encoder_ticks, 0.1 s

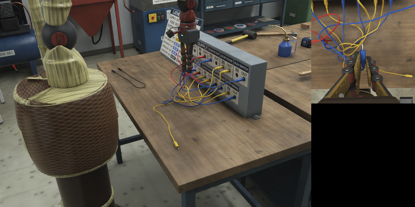R joints 8 8 33 100 1 39 -9, 532 -65 211, 0 1 -100, 0 -100 -1, 10. Torso joints 353. Base. Camera -38 -1174 716, 30 83 -47, 92 -38 -7
2138,2137,2428,3184,2063,2488,1945,10,353,0,0,2048

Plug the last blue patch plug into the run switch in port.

2148,2140,2427,3180,2054,2491,1948,0,353,0,0,2048
